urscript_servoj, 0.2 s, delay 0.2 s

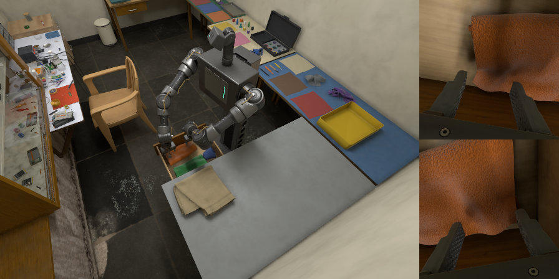R joints 70 -6 -127 51 -61 6 -105, 508 -103 651, -10 -16 -98, 98 -20 -7, 66. L joints 62 -8 -120 86 -50 -28 78, 327 -74 653, 3 -18 -98, 98 -19 7, 55. Torso joints 738. Base. Camera 815 719 2038, -37 -42 -83, -76 65 1
servoj([1.2203, -0.0971, -2.2175, 0.8874, -1.0689, 0.0980, -1.8378]) # right
rq_move(103) # right
servoj([1.0894, -0.1425, -2.1014, 1.5001, -0.8769, -0.4857, 1.3661]) # left
rq_move(128) # left
set_torso([0.738])
set_base([0.000, 0.000, 0.0000])

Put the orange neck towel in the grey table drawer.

servoj([1.3025, -0.0400, -2.1484, 1.0777, -1.1083, 0.0362, -1.7443]) # right
servoj([1.1596, -0.1317, -2.0421, 1.6070, -1.0019, -0.4638, 1.4722]) # left
